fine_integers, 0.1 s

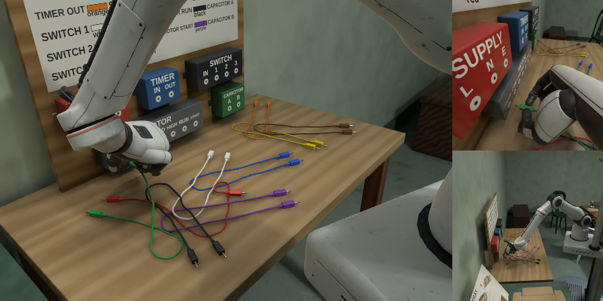R 688 298 47, 52 17 -84, 30 -95 -1, 0, tips 25 51 154, 26 79 157, 9 64 88, -14 62 78, -32 60 71. Base. Camera -104 423 497, 79 -37 -48, -44 -90 -4
68802,29836,4733,-28951,-4393,-8544,0,2505,5115,15409,2620,7896,15654,919,6403,8808,-1427,6163,7819,-3186,5986,7106,0,0,0

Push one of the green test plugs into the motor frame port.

69338,30011,4655,-29265,-4481,-7965,0,2625,5965,15013,2783,7020,15176,917,6387,8837,-1523,6256,7737,-3127,5976,7109,9,-9,0
